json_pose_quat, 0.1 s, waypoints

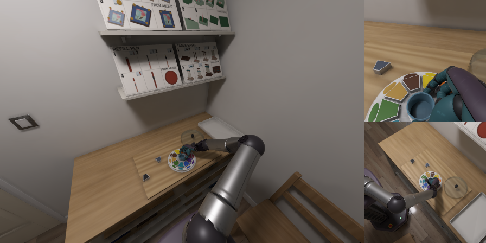R 540 -205 56, 0 60 -80, 100 0 -1, 32, tips 15 13 124, 15 76 125, 6 45 63, -10 42 56, -22 42 51. Base. Camera 17 106 831, 69 -41 -59, -51 -86 0
{"arm": {"position": [0.540, -0.205, 0.056], "rotation": [0.225, -0.671, -0.670, -0.222], "gripper": 0.032, "thumb": [0.015, 0.013, 0.124], "index": [0.015, 0.076, 0.125], "middle": [0.006, 0.045, 0.063], "ring": [-0.010, 0.042, 0.056], "little": [-0.022, 0.042, 0.051]}, "base": [0.000, 0.000, 0.000]}

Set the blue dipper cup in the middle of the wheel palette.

{"arm": {"position": [0.545, -0.214, 0.084], "gripper": 0.044, "thumb": [0.015, 0.006, 0.124], "index": [0.015, 0.087, 0.125], "middle": [0.006, 0.044, 0.069], "ring": [-0.010, 0.040, 0.061], "little": [-0.022, 0.041, 0.055]}, "base": [0.000, 0.000, 0.001]}
